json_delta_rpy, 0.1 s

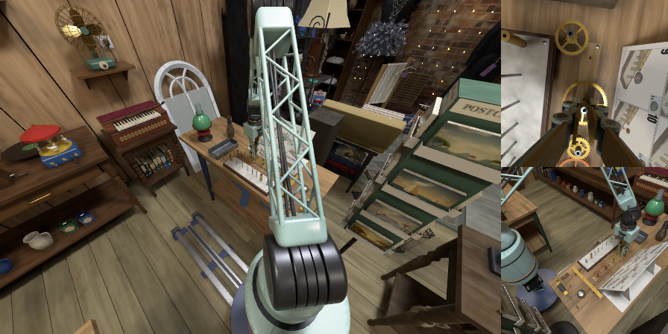R 617 -532 849, 0 0 -100, -1 -100 0, 11. Base. Camera 36 148 1598, 48 -53 -70, -74 -67 0

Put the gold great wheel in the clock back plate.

{"arm": {"position": {"x": -0.2, "y": 0.3, "z": 19.8}, "grip": 0.00}}
